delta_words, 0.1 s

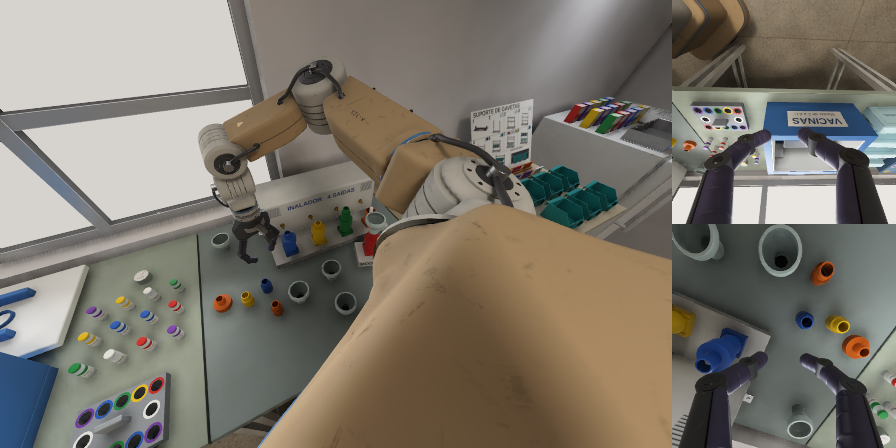R -201 498 377, 1 100 0, -67 1 -74, 37, tips 0 -27 146, 0 26 147. L -527 389 -225, -21 91 36, -87 0 -50, 30, tips 0 24 146, 0 -23 146. Base. Head -61 45. Camera 611, 0 71 70, 100 0 0

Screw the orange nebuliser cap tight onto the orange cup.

R left 41 down 10 near 35 ccw 17t500500500i500500500 L right 0 tipaway 0 open 1t500500500i500500500 B500500500 E500500
